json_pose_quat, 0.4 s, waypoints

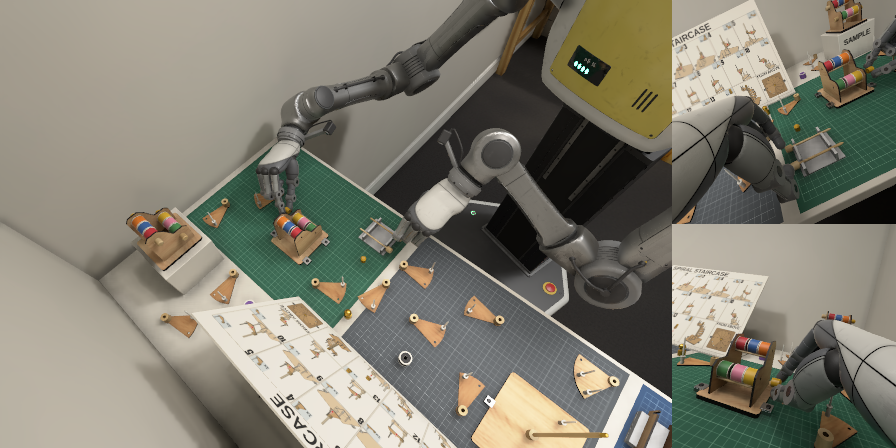R 649 -269 43, 34 63 -70, 79 20 57, 1, tips 16 38 135, 17 62 136, 7 47 75, -11 44 67. L 468 -67 51, 20 -20 -96, -96 -25 -15, 12, tips 16 -31 122, 18 -71 124, 7 -47 80, -11 -44 72. Base. Camera 773 181 737, -24 -43 -87, -84 55 -4
{"right": {"position": [0.649, -0.269, 0.043], "rotation": [0.029, -0.497, -0.776, -0.388], "gripper": 0.001, "thumb": [0.016, 0.038, 0.135], "index": [0.017, 0.062, 0.136], "middle": [0.007, 0.047, 0.075], "ring": [-0.011, 0.044, 0.067]}, "left": {"position": [0.468, -0.067, 0.051], "rotation": [0.016, 0.777, -0.613, 0.142], "gripper": 0.012, "thumb": [0.016, -0.031, 0.122], "index": [0.018, -0.071, 0.124], "middle": [0.007, -0.047, 0.080], "ring": [-0.011, -0.044, 0.072]}, "base": [0.000, 0.000, 0.000]}

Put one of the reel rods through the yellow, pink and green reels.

{"right": {"gripper": 0.000, "thumb": [0.017, 0.043, 0.134], "index": [0.018, 0.056, 0.135]}, "left": {"position": [0.476, -0.065, 0.020], "rotation": [0.018, 0.781, -0.609, 0.138], "gripper": 0.008, "thumb": [0.017, -0.035, 0.122], "index": [0.018, -0.067, 0.123], "middle": [0.007, -0.047, 0.078], "ring": [-0.011, -0.044, 0.070]}}
